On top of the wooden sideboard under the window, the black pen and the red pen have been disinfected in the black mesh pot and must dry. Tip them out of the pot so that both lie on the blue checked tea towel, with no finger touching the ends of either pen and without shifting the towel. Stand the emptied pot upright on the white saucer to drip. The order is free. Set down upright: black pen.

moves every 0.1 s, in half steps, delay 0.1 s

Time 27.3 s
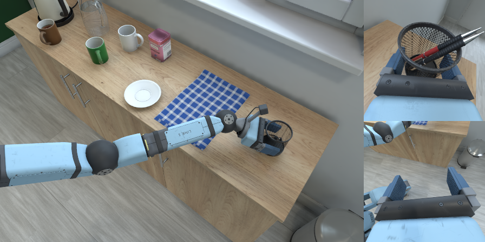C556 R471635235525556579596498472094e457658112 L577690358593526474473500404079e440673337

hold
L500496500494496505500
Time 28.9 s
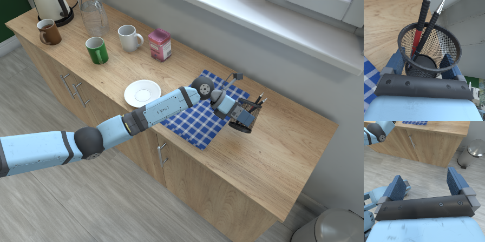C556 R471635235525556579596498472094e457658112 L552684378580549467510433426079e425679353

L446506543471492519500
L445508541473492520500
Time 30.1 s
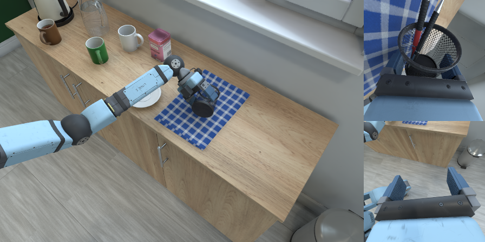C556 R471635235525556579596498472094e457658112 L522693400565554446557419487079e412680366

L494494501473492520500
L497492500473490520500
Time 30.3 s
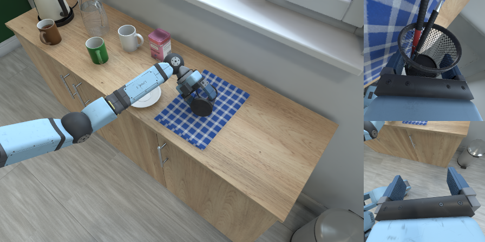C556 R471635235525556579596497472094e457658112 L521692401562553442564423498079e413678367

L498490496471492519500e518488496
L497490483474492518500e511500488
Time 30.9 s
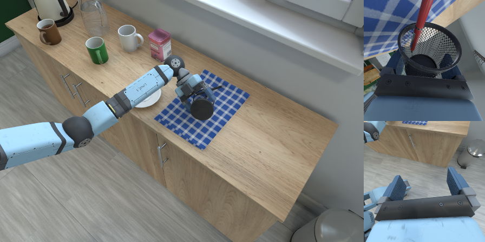C556 R471635235525556579596498472094e457658112 L519690392558549435575438520079e414680364

L488498435e479544467
L489490437
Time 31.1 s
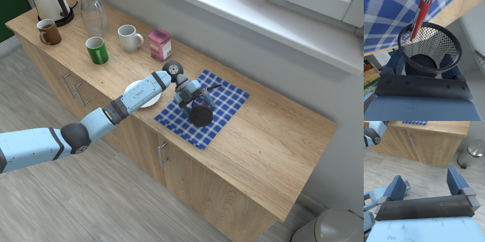C556 R471635235525556579596498472094e457658112 L518690385558549435576438520079e410685361

L490482443
L492478454
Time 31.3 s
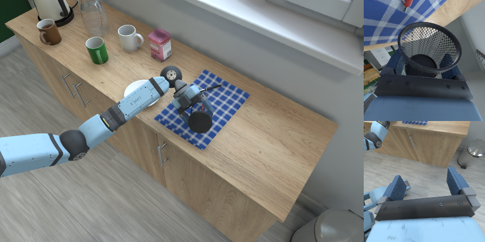C556 R471635235525556579596498472094e457658112 L517688378558549435576438521079e408690357

L495476466
L497484483
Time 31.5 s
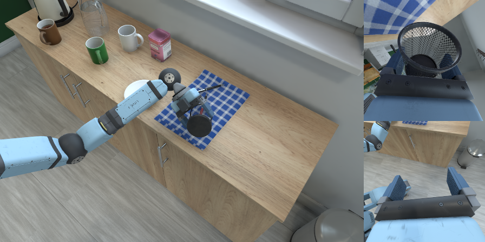C556 R471635235525556579596498472094e457658112 L516686374558549435576438520079e407692355

hold
L500500500
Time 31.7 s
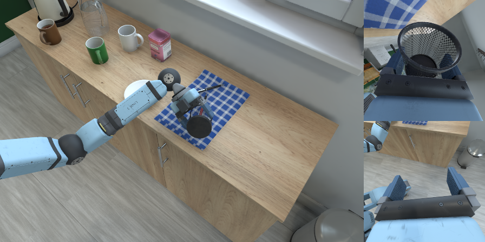C556 R471635235525556579596498472094e457658112 L516685372558549435576438520079e406693355

hold
hold
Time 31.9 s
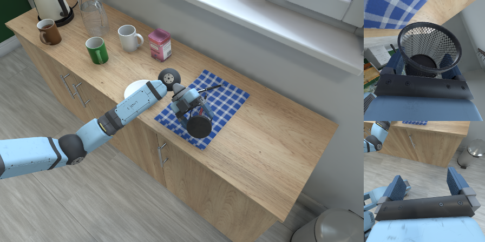C556 R471635235525556579596498472094e457658112 L516685372558549434576438520079e406693355

hold
hold
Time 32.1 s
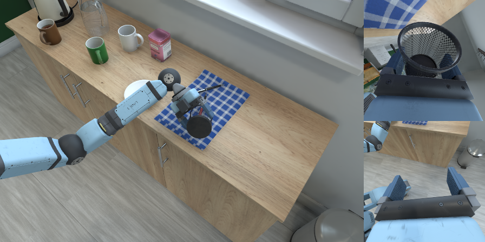C556 R471635235525556579596498472094e457658112 L516685372558549434576438520079e406693355

hold
hold
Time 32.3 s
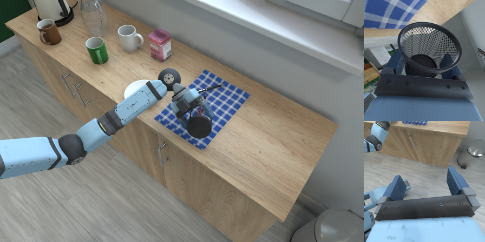C556 R471635235525556579596498472094e457658112 L516685372558549434576438520079e406693355

hold
hold
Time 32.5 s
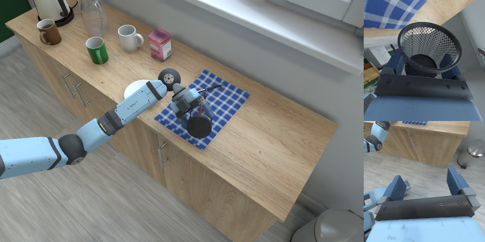C556 R471635235525556579596498472094e457658112 L516685372558549434576438520079e406693355

hold
hold
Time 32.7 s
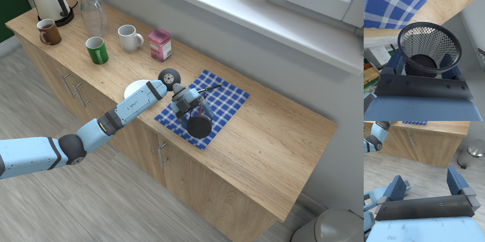C556 R471635235525556579596498472094e457658112 L516685372558549434576438520079e406693355

L499498502510500497500
L498498503519502494500
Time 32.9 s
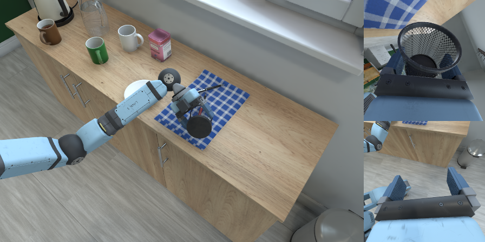C556 R471635235525556579596498472094e457658112 L516685372558549435575437520079e406693355

L494498508526502492500e487502508
L488498513530502490500e481504509
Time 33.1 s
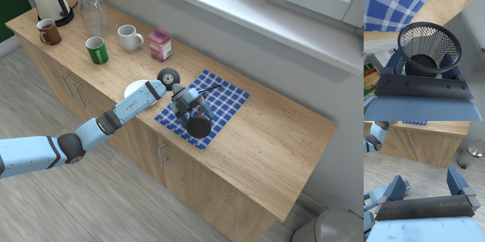C556 R471635235525556579596498472094e457658112 L515685373559553439574434513079e405693356

L481500519533504489500
L478502523534504490500
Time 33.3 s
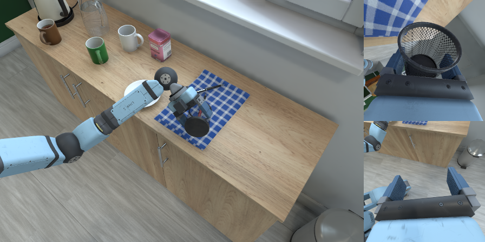C556 R471635235525556579596498472094e457658112 L514685374560558445571430504079e403693357

L473502530535502489500
L466504532535502489500
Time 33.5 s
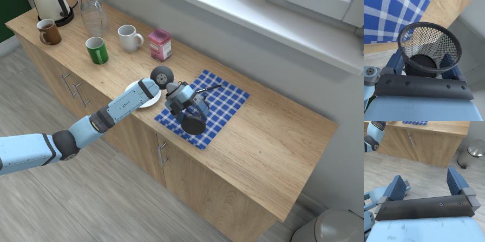C556 R471635235525556579596498472094e457658112 L511685377562563453568427494079e399693359

L460500538535502489500
L458498541533504489500e449504522
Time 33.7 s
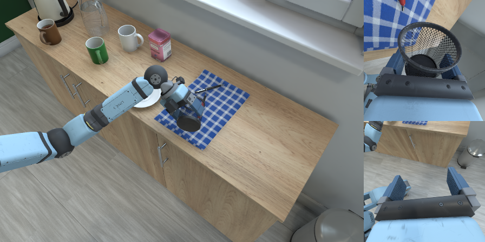C556 R471635235525556579596498472094e457658112 L507685381565566461565426483079e394694362

L456494542533504489500e449504519
L456492542535502489500e446502520
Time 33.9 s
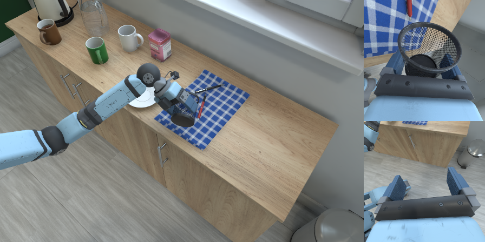C556 R471635235525556579596498472094e457658112 L502685386567568469562426472079e388694364

L456492542535502489500
L458492541534504490500
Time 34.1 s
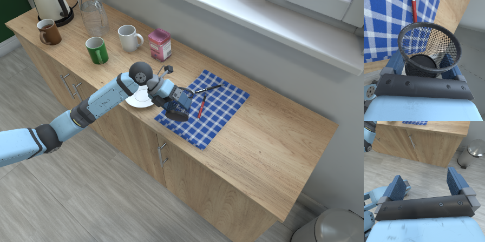C556 R471635235525556579596498472094e457658112 L497684391570568478558428462079e382694367

L458492541534502490500
L456494542535502489500
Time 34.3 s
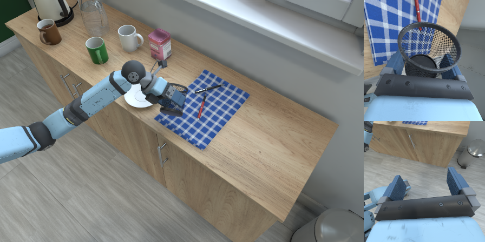C556 R471635235525556579596498472094e457658112 L493683395572568486555432452079e376694369

L456496542535504489500
L456496542535504489500
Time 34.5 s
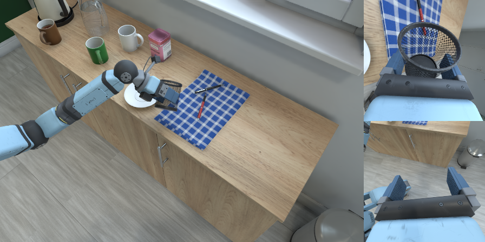C556 R471635235525556579596498472094e457658112 L488683400575566495552437442079e369694370

L456498542535502489500
L455498541534502488500e447506491
